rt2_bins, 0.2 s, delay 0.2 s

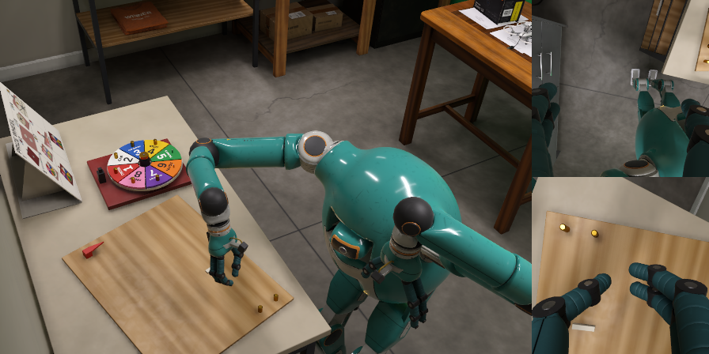R 450 -124 150, -1 29 -96, 95 29 8, 19, tips 0 -18 145, 12 17 146, -12 17 146. L 330 291 411, 0 0 -100, 0 -100 0, 126, tips 0 75 145, 12 -74 147, -12 -74 147. Base. Camera 1036 724 1426, -47 -58 -67, -79 61 3

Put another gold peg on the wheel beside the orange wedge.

0 116 139 130 116 124 142 218 128 128 128 128 128 128 128 128 128 128 128 128 128 128 128 0 128 128 128 128 128 128 128 128 128 128 128 128
